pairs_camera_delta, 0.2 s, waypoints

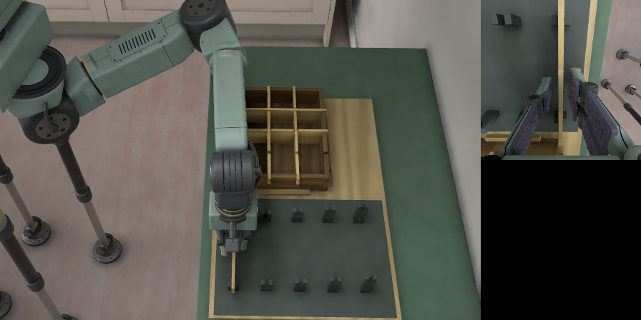R -12 159 1215, 0 57 82, -100 -1 1, 22. Camera 1147, 0 -57 -82

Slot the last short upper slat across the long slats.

position x=+0 y=+0 z=+0 grip=-22
